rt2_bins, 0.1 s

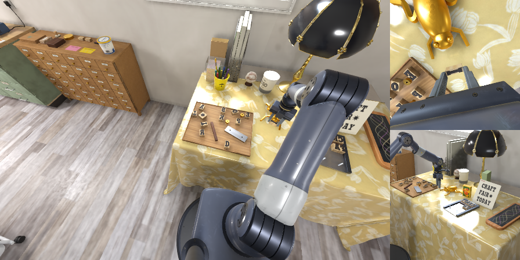R 613 -128 86, 1 1 -100, -40 -92 -1, 41. Base. Camera 10 172 751, 54 15 -83, 26 -96 0

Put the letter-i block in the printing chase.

0 125 104 128 129 128 104 174 128 128 128
